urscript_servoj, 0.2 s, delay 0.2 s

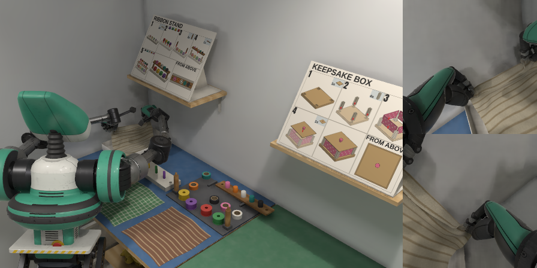R joints 98 31 -73 41 120 -29 -57, 853 -227 112, 54 18 -82, 66 53 54, 0, tips 14 42 124, 22 48 125, 4 51 125, -12 47 122, -27 49 109. L joints 111 -9 -92 52 40 -84 99, 727 -84 121, 35 -1 -94, -80 -52 -29, 0, tips 16 -47 121, 18 -58 126, 4 -50 124, -12 -48 122, -27 -50 110. Torso joints 115. Base. Camera -1272 -533 1165, 88 0 -47, 1 -100 1
servoj([1.7180, 0.5457, -1.2809, 0.7137, 2.0887, -0.5107, -0.9970]) # right
rq_move(255) # right
set_thumb([0.014, 0.042, 0.124]) # right
set_index([0.022, 0.048, 0.125]) # right
set_middle([0.004, 0.051, 0.125]) # right
set_ring([-0.012, 0.047, 0.122]) # right
set_little([-0.027, 0.049, 0.109]) # right
servoj([1.9426, -0.1514, -1.6098, 0.9077, 0.6896, -1.4615, 1.7309]) # left
rq_move(255) # left
set_thumb([0.016, -0.047, 0.121]) # left
set_index([0.018, -0.058, 0.126]) # left
set_middle([0.004, -0.050, 0.124]) # left
set_ring([-0.012, -0.048, 0.122]) # left
set_little([-0.027, -0.050, 0.110]) # left
set_torso([0.115])
set_base([0.000, 0.000, 0.0000])

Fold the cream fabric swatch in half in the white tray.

servoj([1.7256, 0.5475, -1.2994, 0.7115, 2.0760, -0.5174, -0.9617]) # right
set_thumb([0.019, 0.073, 0.107]) # right
set_index([0.019, 0.030, 0.116]) # right
set_middle([0.005, 0.041, 0.120]) # right
set_little([-0.027, 0.050, 0.109]) # right
servoj([1.9374, -0.1497, -1.6071, 0.9123, 0.6931, -1.4607, 1.7300]) # left
set_thumb([0.020, -0.069, 0.108]) # left
set_index([0.020, -0.038, 0.118]) # left
set_middle([0.004, -0.044, 0.121]) # left
